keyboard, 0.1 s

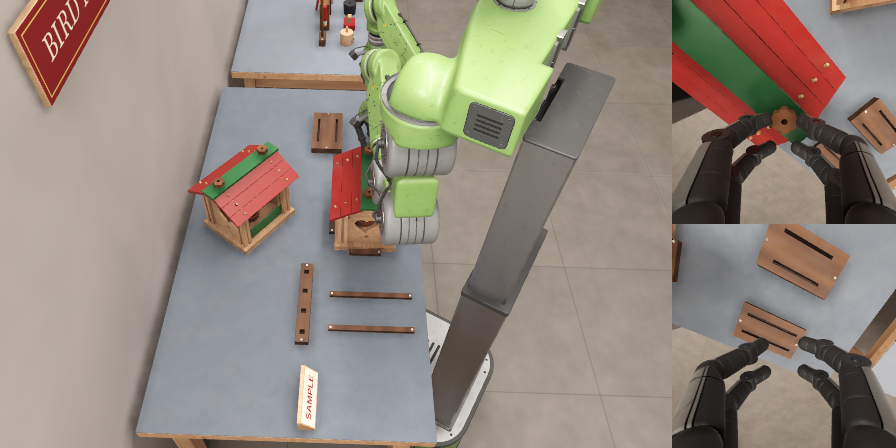R 135 1054 1409, 0 100 0, -42 0 91, 32, tips 18 -24 146, 18 24 146, -18 24 147, -18 -24 146. L 117 1024 1096, 0 100 -1, -65 1 76, 24, tips 18 20 147, 18 -20 147, -18 -16 147, -18 16 147. Base. Camera 1254, 1 78 62, 100 -1 0

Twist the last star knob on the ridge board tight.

L> z3 middle 0 2 0 ring 0 -3 0
